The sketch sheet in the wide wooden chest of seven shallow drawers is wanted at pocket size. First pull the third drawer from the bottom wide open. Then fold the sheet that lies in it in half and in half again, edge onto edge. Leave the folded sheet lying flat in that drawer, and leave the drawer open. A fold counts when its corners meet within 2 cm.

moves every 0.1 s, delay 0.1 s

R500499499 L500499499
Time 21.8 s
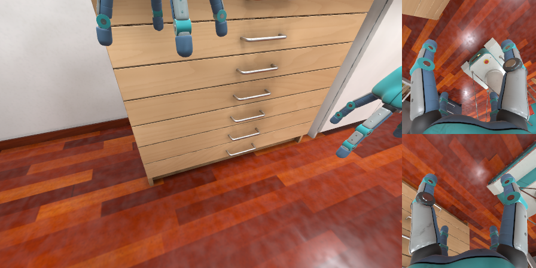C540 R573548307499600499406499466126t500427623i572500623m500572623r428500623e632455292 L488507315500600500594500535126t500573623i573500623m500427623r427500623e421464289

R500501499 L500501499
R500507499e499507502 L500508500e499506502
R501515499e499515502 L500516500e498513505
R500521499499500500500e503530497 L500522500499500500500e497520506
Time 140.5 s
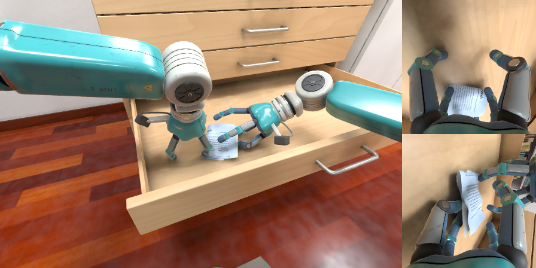C540 R517575337418557496456442568058t500485623i556500627m500557627r485500623e602535280 L490574334495593537420474554092t500553623i553500623m500447623r447500623e429506286

Ri489500500m500489500
Ri485500500m500485500
Ri486500501m500485501 Lm500499500
Ri488500500m500488500
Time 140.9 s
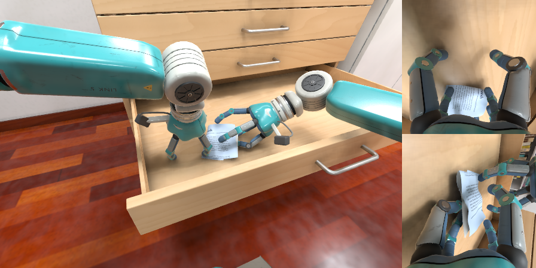C540 R517575337418557496456442568046t500485623i543500627m500545627r485500623e602535280 L490574334495593537420474554092t500553623i553500623m500447623r447500623e429506286

Ri489500500m500489500
Ri489500500m500489500
Ri489500499m500490500
Ri489500499m500490499
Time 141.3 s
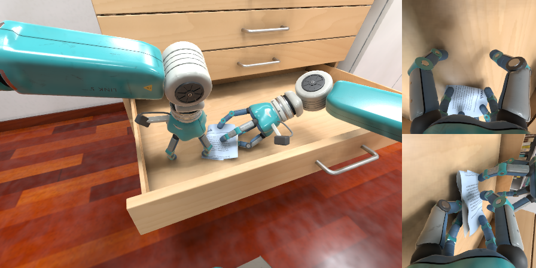C540 R517575337418557496456442568035t500485623i533500627m500534627r485500623e602535280 L490574334495593537420474554092t500553623i553500623m500447623r447500623e429506286

Ri489500498m500489499
Ri490500498m500489498
Ri490500498m500490498 Lm500499500
Ri490500498m500489498
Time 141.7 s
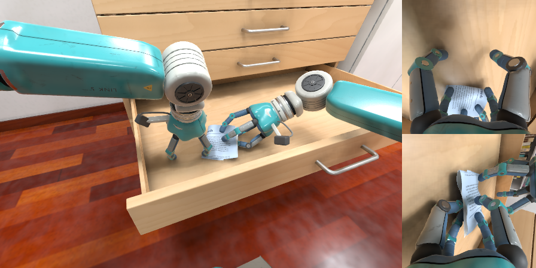C540 R517575337418557496456442568024t500485623i521500626m500522626r485500623e602535280 L490574334495593537420474554092t500553623i553500623m500447623r447500623e429506286

Ri490500497m500490497
Rt500502500r501500500
Rt500510499i490500496m500489495r506500500
Rm500490496
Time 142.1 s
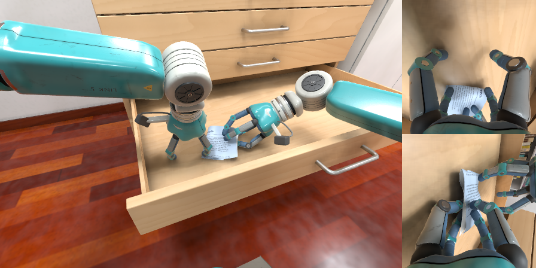C540 R517575337418557496456442568012t500486623i509500623m500511624r485500623e602535280 L490574334495593537420474554093t500553623i553500623m500447623r447500623e429506286

Rr507500500
Rr507500498
hold
hold
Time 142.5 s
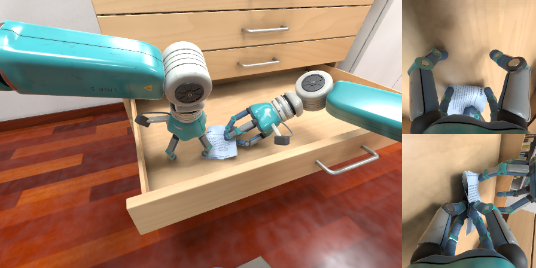C540 R517575337418557496456442568004t500490625i508500623m500507623r489500624e602535280 L490574334495593537420474554092t500553623i553500623m500447623r447500623e429506286

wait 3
R498499501500497500500 L499500500m500498500
R496499503499494500500 L498500499499500500500
R495499504499492500500 L498500499
R494499504500491500500 L498500499499500501500
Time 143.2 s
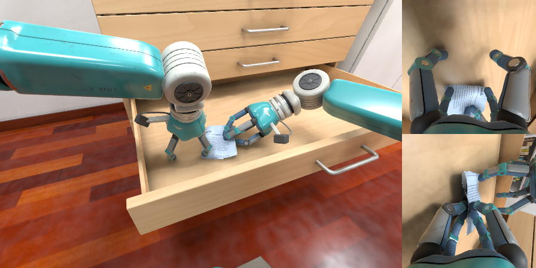C540 R515575338419557490452442566004t500490625i508500623m500507623r489500624e600534285 L489574334495593536420475554093t500553623i553500623m500447623r447500623e428506286

R493499504500490500500 L497500499499501501500
R493500504500490500500 L497500499
R493500504500490500500 L497500499499501500500
R493499504500490500500
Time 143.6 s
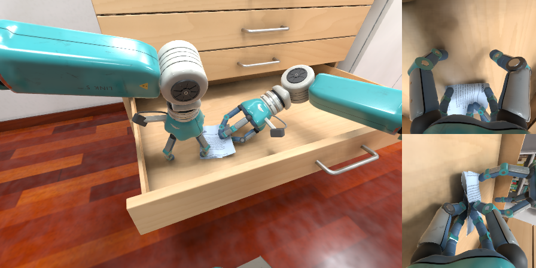C540 R513575339420557480444442559004t500490625i508500623m500507622r489500624e597534291 L489574333495593535420475555093t500553623i553500623m500446623r447500623e427506286

R494499503500492500500 L498500499
R495499502500494500500 L498500499500501501500m500500501
R497498501500496500500
hold
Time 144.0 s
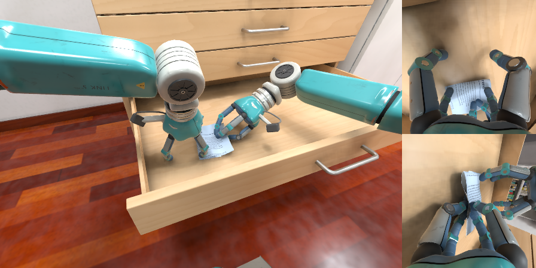C540 R510575340424557469436442551004t500490625i508500623m500507622r489500624e592533298 L488574333496594534421476556094t500553623i553500623m500446623r447500623e426506286

R500499500 L499500500
R500499500
Lm500501500
hold
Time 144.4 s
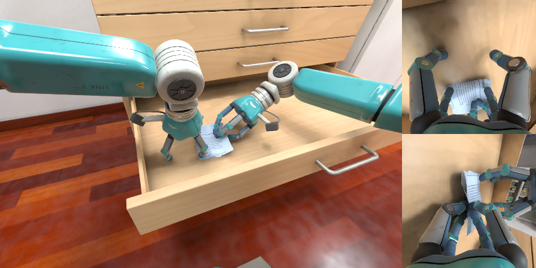C540 R510575340424557469436442551004t500490625i508500623m500507622r489500624e592533298 L488574333496594534421476557094t500553623i553500623m500446623r447500623e426506286

L499501501496500500500
L499503503489500500500
L499504504485499500500m500501500
L499504503484499499500
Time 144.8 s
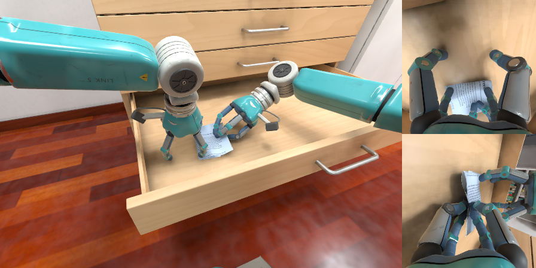C540 R510575340424557469436442551004t500490625i508500623m500507622r489500624e592533298 L488575334497598521421485559093t500553623i553500623m500446623r447500623e429505286

L499504502485499499500
L499503502487499500500m500502500
L500502501491499500500
L500502500496500500500r501500500
